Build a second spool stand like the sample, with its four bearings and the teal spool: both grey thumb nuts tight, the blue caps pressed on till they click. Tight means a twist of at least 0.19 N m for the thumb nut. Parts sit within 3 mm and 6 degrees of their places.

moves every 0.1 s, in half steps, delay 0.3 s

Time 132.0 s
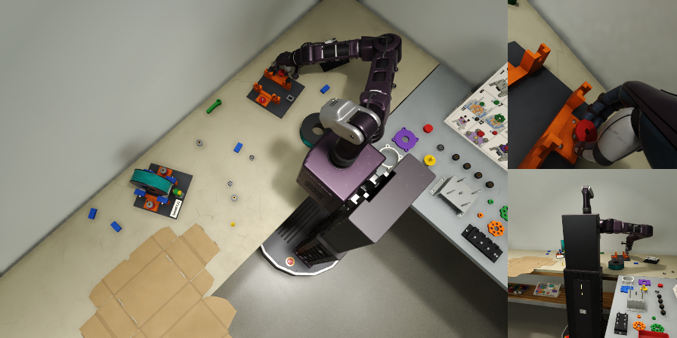C573 R526816454500600499418500557023t512521604i520557605m505557605r491536547l481535542e606747428

R499510497
R499510497
R499510497
R499510497
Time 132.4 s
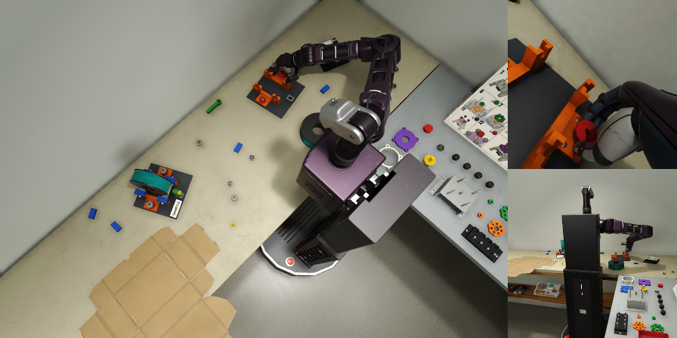C573 R526819453499600498418500557023t512521604i520557605m505557605r491536547l481535542e606747428

R499510497
R501508498
hold
R499498497t501513497i498491498m501496499
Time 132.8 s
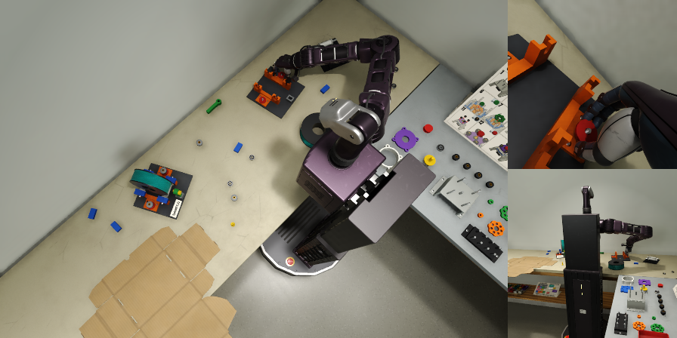C573 R526821453499600498418500557023t512521604i521557605m505557605r491536547l481535542e605749428

hold
hold
hold
R500500500
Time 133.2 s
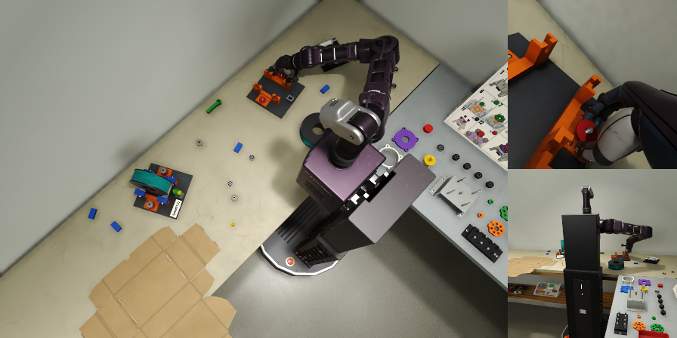C573 R526821453499600498418500557023t512521604i520557605m505557605r491536547l481535542e605749428

hold
Rt501508498i499495498m500497499
Rt500501500i500499500m500499500
Rt500498500i500502500m500502500
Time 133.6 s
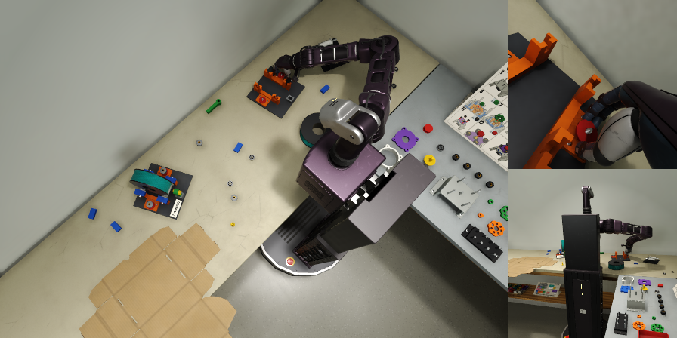C573 R526821453499600498418500557023t512521604i520557606m506557605r491536547l481535542e605749428

Rt500496500i500504500m500504500
Rt500493500i500509500m500508500r500499501l500500501
Rt501493500i500509500m500508500l501498502
Rt501494500i500506500m499506500r500498505l500499503
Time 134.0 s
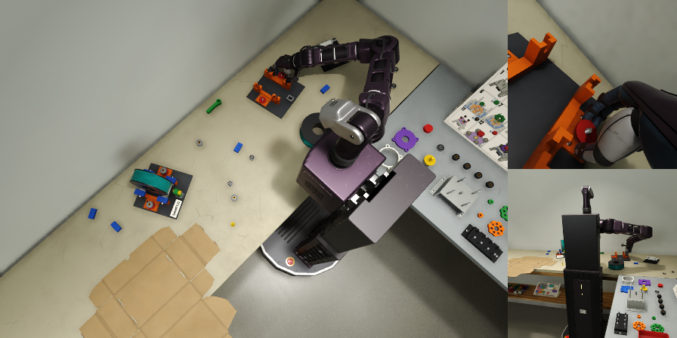C573 R526821453499600498418500557026t511519605i520558606m506558605r491536547l481535542e605749428

Rt501498500r500499504l501498505
R499492497t501500500i500499500m499502500l500499503
R499474497t500501500r500501503l500500501
R499454497i500498500m500499500r500501503l500500501
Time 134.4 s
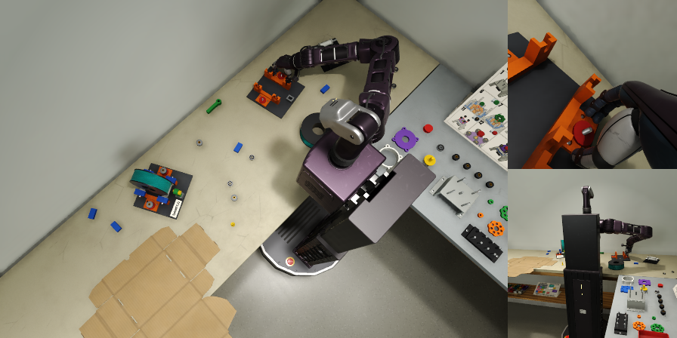C573 R526821453499600498418500557041t512512605i520567606m506566605r491534550l482534545e605749428

R499440497t500501500
R499444497m500498500r500500502
R499468497l501500501
Rr500499501l501500501
